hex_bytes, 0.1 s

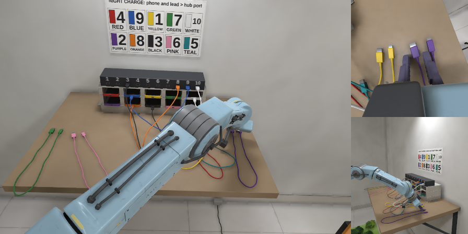R 258 586 794, 14 80 59, 97 0 -23, 26. Camera 609, 3 56 83, 100 -5 0

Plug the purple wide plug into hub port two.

7FF7FE820800800800A3E
